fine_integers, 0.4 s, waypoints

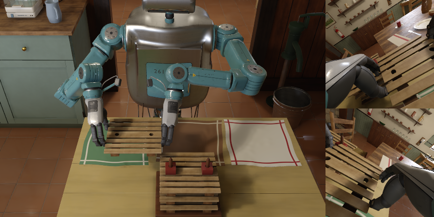R 547 -227 980, 1 20 -98, 100 -8 0, 63, tips 10 6 124, 19 86 125, 4 83 125. L 548 -26 977, 1 -20 -98, -100 -9 0, 49, tips 11 -15 124, 19 -83 126, 4 -75 125. Base. Camera 1398 -28 1779, -78 0 -62, 0 100 0
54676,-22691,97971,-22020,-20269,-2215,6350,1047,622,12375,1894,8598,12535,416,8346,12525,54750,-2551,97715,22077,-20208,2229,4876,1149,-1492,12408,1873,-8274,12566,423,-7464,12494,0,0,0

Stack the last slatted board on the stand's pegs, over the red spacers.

54929,-20306,98493,-21871,-20371,-2266,6053,1500,801,12416,2139,8358,12557,415,8324,12521,54944,-1087,98445,21892,-20330,2298,4457,1477,-1674,12415,2090,-7821,12569,420,-7401,12467,-3,-3,1
